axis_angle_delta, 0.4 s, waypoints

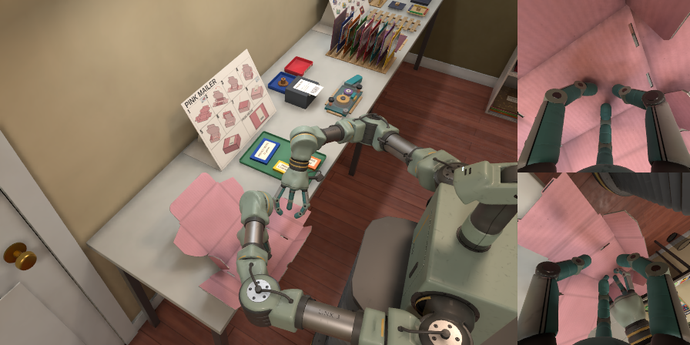R 464 -143 90, -3 47 -88, -23 85 47, 44, tips 0 -30 147, 26 15 147, -26 15 147. L 531 22 17, 3 15 -99, 17 97 15, 28, tips 0 23 146, 21 -7 144, -19 -7 144. Base. Camera 270 568 1105, 26 -61 -75, -92 -39 0

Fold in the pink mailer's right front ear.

right position: -1.5 -2.0 -0.5; rotation: 0.58 0.15 -0.80 18.7; gripper: 4.4; thumb: 0.0 0.0 0.0; index: 0.0 0.0 0.0; middle: 0.0 0.0 0.0
left position: 0.0 0.4 -1.4; rotation: 0.78 0.61 0.13 0.8; gripper: 3.4; thumb: 0.0 0.1 0.0; index: 0.0 -0.8 0.4; middle: -0.2 -0.9 0.4
base: 0.0 0.0 0.0
